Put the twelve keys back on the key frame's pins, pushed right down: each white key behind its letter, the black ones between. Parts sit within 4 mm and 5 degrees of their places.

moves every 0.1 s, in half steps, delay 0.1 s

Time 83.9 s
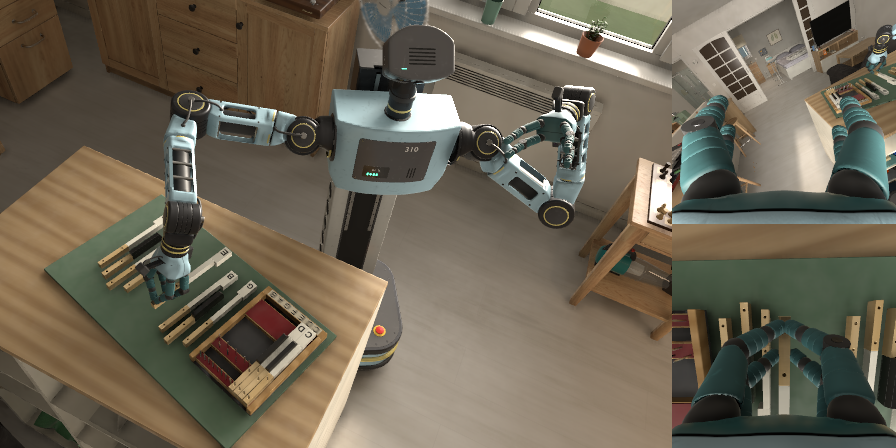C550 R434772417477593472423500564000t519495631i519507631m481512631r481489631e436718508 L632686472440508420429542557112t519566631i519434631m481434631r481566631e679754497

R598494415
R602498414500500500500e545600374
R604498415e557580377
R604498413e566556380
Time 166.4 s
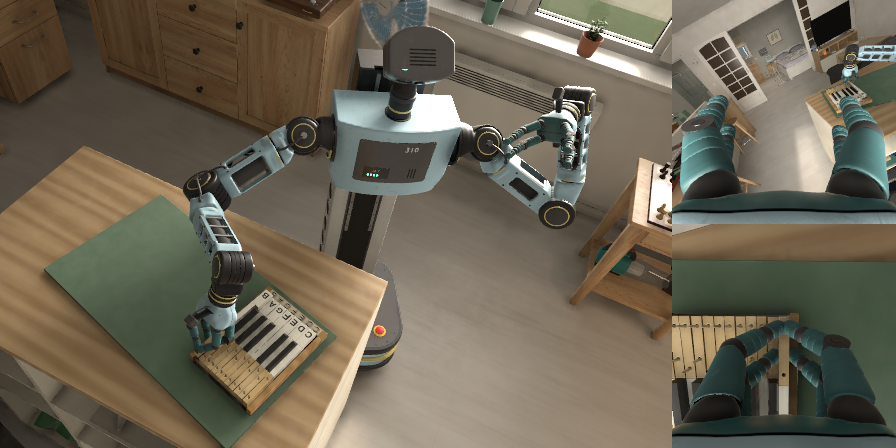C550 R461778392475593471422498562000t519494630i519506630m481511631r481489631e450750477 L632686471440508420429542557112t519566631i519434631m481434631r481566631e680754497

R499500504t500515492i500477486m500473485r500526486
R499502504497500501500t500505497i500492496m500490496r500509496
R499504504t500499500i500501500m500501500r500499500
Rt500497500i500503500m500503500r500497500
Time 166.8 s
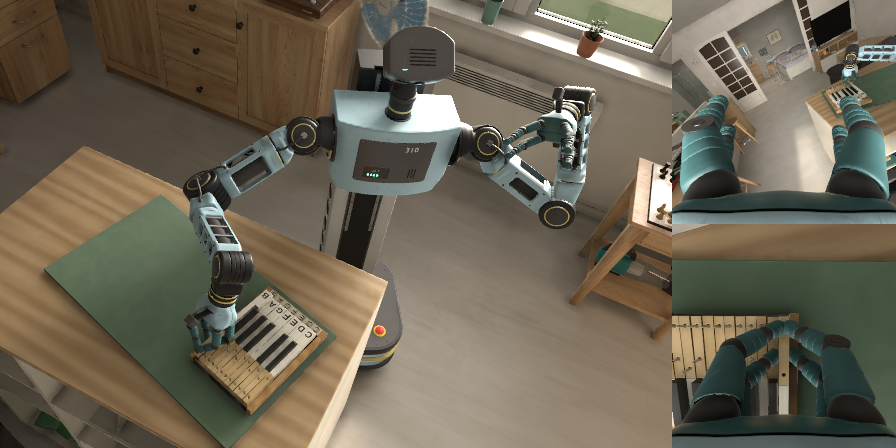C550 R461778392475593471422499562000t519494630i519506630m481511631r481488631e450750477 L632686471440508420429542557112t519566631i519434631m481434631r481566631e680754497

R499502504499500502500t500495500i500506500m500505500r500495500
Rt500492501i500507501m500506500r500494500
R501500503t500493501i500507501m500503500r500494500
R501488503t500495501r500494501
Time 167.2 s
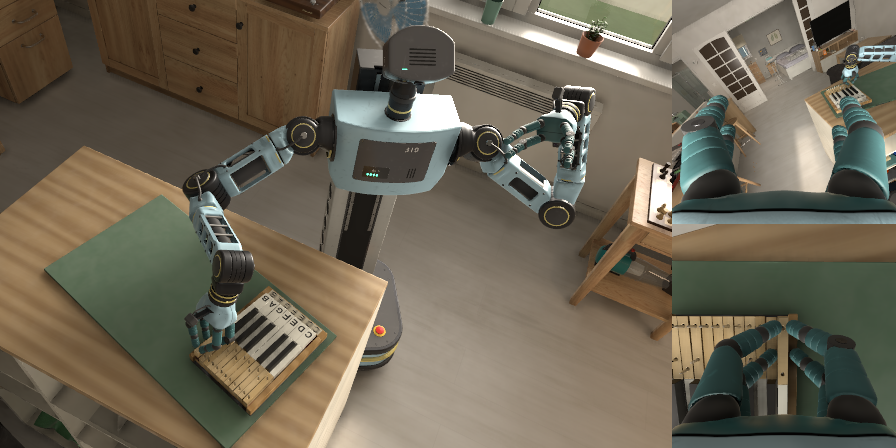C550 R461778392475592470422498562006t519489630i519511630m481516632r481485631e449750477 L632686472440508420429542557112t519566631i519434631m481434631r481566631e680754496

R499478502r500494500
R484478505501500496500r500496500
R470486509502502492500i500501500r500501500
R470504509504502493500r500505500
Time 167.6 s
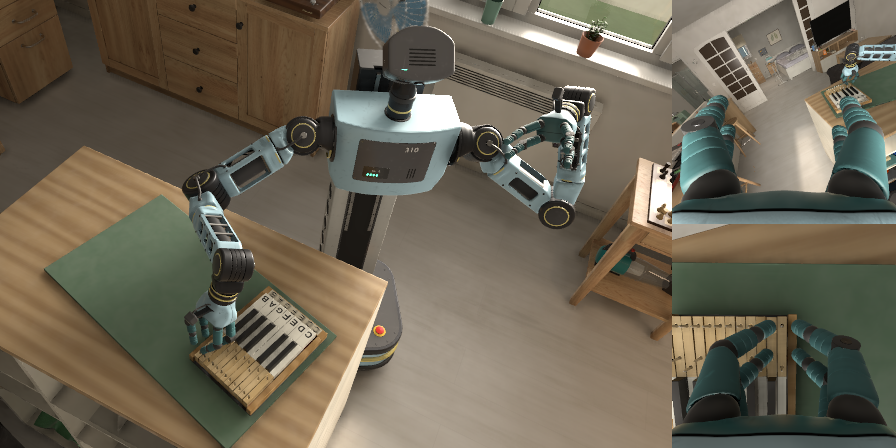C550 R461777392474592470422498562015t519484631i519515631m481517632r481479631e449749477 L632686471440508420429542557112t519566631i519434631m481434631r481566631e680754496

R481516507
R491520503
R497516501
R499510502
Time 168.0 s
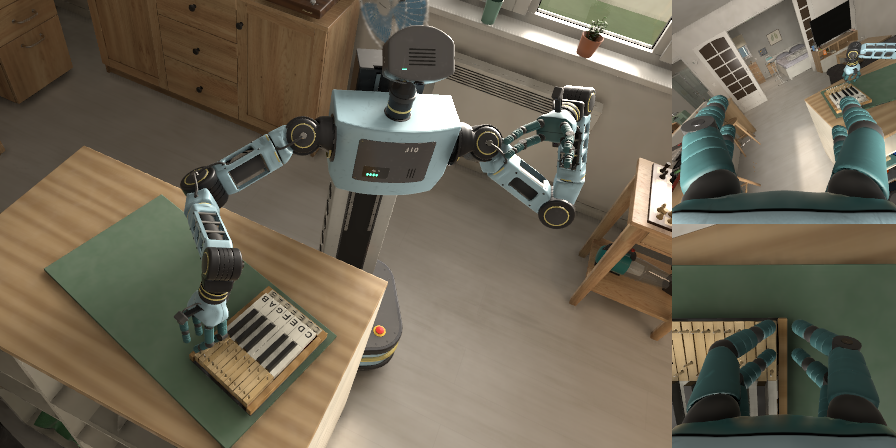C550 R457778393477593472422500563016t519484631i519516631m481517632r481483631e448749479 L632686472440508420429542557112t519566631i519434631m481434631r481566631e680754496

hold
hold
Rr500500501
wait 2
R501482503t500488500i500512500m500511500r500486501
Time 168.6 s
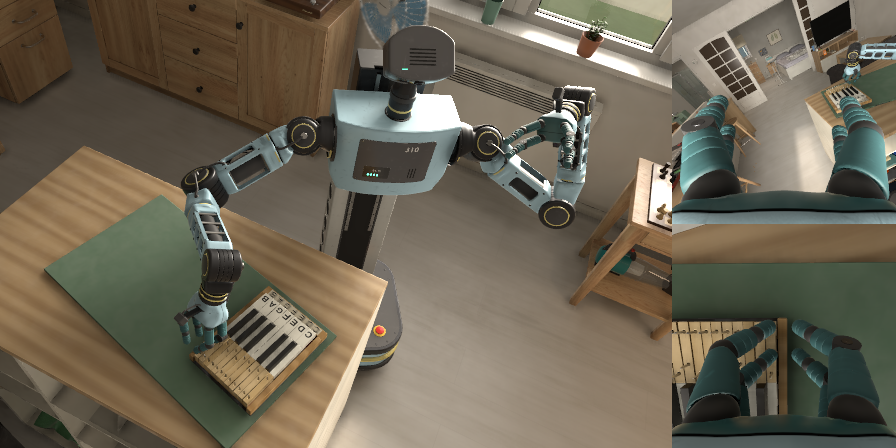C550 R457778393478593472422500563016t519484631i519516631m481517632r481484631e448749479 L632686472440508420429542557112t519566631i519434631m481434631r481566631e680754496

R503458503t500476500i500524500m500523500r500470500
R519426508497500501500t500467500i500534500m500533500r500456498
R535404515492500504500t500463499i500538499m500538499r500461498
R563402526486500512500t500473499i500530499m500530499r500474499e500474487
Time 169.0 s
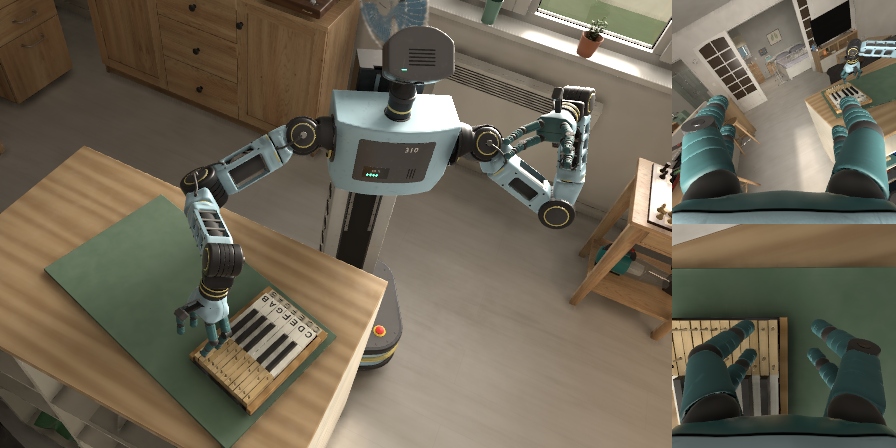C550 R458772394477593472422500563070t519456632i519542632m481542633r481452632e448748478 L631686471440508420429542557112t519566631i519434631m481434631r481566631e680754496

R584408534478500518500r500488500e494466494
R598420541475500521500e497462489
R606426543473500521500t500498500e501462484
R600436542475500519500e508460475
